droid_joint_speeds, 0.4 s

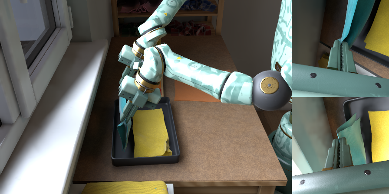R joints 89 11 -116 63 -128 56 -36, 647 -96 145, 49 0 -87, -87 1 -49, 2. L joints 57 11 -52 65 51 -87 -24, 644 115 144, 48 0 -88, -88 1 -48, 3. Torso joints 395. Base. Camera 616 889 715, -4 -84 -54, -100 6 -3

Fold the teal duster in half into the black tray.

[-0.05, 0.04, -0.03, 0.11, -0.04, 0.01, 0.08, 0.99, -0.11, 0.04, -0.02, 0.11, 0.01, -0.07, 0.07, 0.98, 0.000, 0.000, 0.000, 0.000]
